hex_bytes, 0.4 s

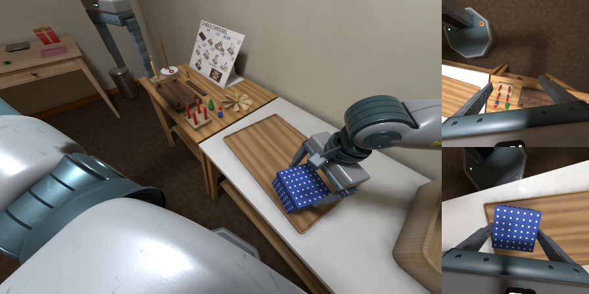R 260 427 192, 2 100 4, -27 -3 96, 118. L -280 219 494, 0 100 0, -86 0 51, 128. Base. Camera 525, 0 79 61, 100 0 0

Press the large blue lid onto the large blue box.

8058098C388087A7FF275800800800800800800000800800800
